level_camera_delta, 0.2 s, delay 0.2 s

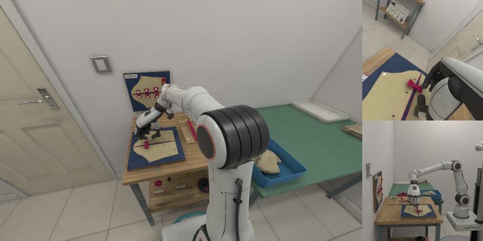R -179 499 495, 0 100 0, -98 0 -20, 9, tips 24 45 154, 25 88 157, 9 62 106, -14 57 94, -30 55 85. Base. Head -14 37. Camera 553, 0 60 80, 100 0 0

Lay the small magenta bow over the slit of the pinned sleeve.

R482511486501500500499t500500500i500500500m500500500r500500500l500500500 B500500500
